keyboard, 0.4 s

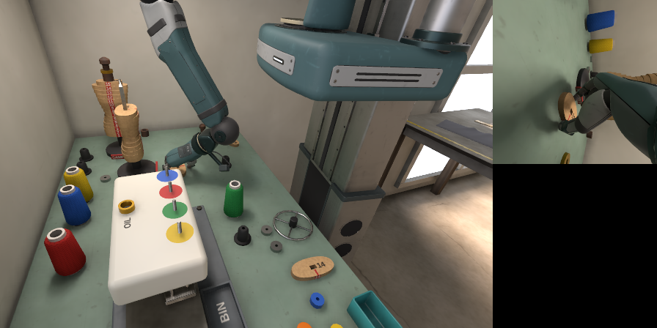R -185 460 665, -24 78 57, -92 0 -39, 35, tips 15 12 125, 15 80 125, 6 44 74. Base. Camera 478, 4 54 84, 100 -7 0

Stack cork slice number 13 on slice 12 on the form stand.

> d1 f2 x19 thumb 0 4 0 index 0 -6 0
